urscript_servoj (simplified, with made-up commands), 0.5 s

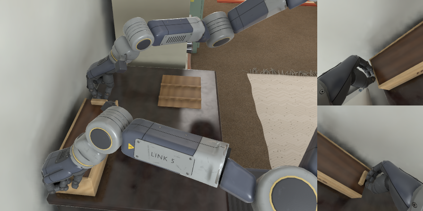R joints 0 58 -47 56 14 -69 41, 682 -11 91, 3 -1 -100, 100 -1 3, 4, tips 15 37 124, 23 56 125, 6 56 125, -10 40 66, -22 39 60. L joints 41 64 -73 62 45 -54 21, 682 294 71, 4 0 -100, -100 -1 -4, 4, tips 15 -37 125, 24 -56 125, 6 -56 125, -9 -41 66, -21 -39 60. Torso joints 521. Base. Camera 443 651 626, 7 -76 -64, -100 -10 0
right: servoj([-0.0040, 1.0144, -0.8195, 0.9703, 0.2471, -1.2086, 0.7126])
right: rq_move(244)
right: set_thumb([0.015, 0.037, 0.124])
right: set_index([0.023, 0.056, 0.125])
right: set_middle([0.006, 0.056, 0.125])
right: set_ring([-0.010, 0.040, 0.066])
right: set_little([-0.022, 0.039, 0.060])
left: servoj([0.7215, 1.1131, -1.2694, 1.0881, 0.7897, -0.9446, 0.3662])
left: rq_move(244)
left: set_thumb([0.015, -0.037, 0.125])
left: set_index([0.024, -0.056, 0.125])
left: set_middle([0.006, -0.056, 0.125])
left: set_ring([-0.009, -0.041, 0.066])
left: set_little([-0.021, -0.039, 0.060])
set_torso([0.521])
set_base([0.000, 0.000, 0.0000])

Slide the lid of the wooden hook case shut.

right: servoj([0.0427, 1.0139, -0.8398, 1.0348, 0.2764, -1.2397, 0.6992])
right: rq_move(222)
right: set_thumb([0.015, 0.033, 0.124])
right: set_index([0.025, 0.063, 0.126])
right: set_middle([0.006, 0.060, 0.125])
left: servoj([0.7499, 1.1307, -1.2555, 1.1074, 0.8235, -0.9686, 0.3294])
left: rq_move(219)
left: set_thumb([0.015, -0.034, 0.125])
left: set_index([0.024, -0.063, 0.126])
left: set_middle([0.006, -0.060, 0.125])
left: set_ring([-0.010, -0.041, 0.066])
left: set_little([-0.021, -0.039, 0.059])
set_base([0.000, 0.000, 0.0001])
